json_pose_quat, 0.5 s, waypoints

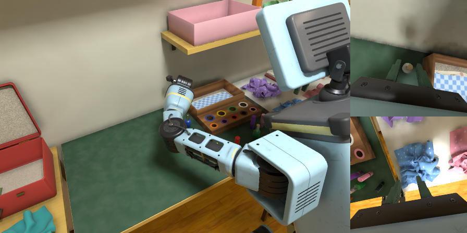R 417 -281 154, 1 1 -100, -1 -100 -1, 40. L 757 221 69, 58 -1 -82, -1 -100 0, 40. Base. Camera -148 611 762, 72 -31 -63, -44 -89 -7
{"right": {"position": [0.417, -0.281, 0.154], "rotation": [0.003, -1.000, 0.004, -0.003], "gripper": 0.040}, "left": {"position": [0.757, 0.221, 0.069], "rotation": [0.003, 0.953, -0.003, 0.303], "gripper": 0.040}, "base": [0.000, 0.000, 0.000]}

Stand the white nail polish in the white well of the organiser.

{"right": {"position": [0.416, -0.281, 0.154]}, "left": {"position": [0.761, 0.221, 0.063], "rotation": [0.002, 0.953, -0.003, 0.304]}}
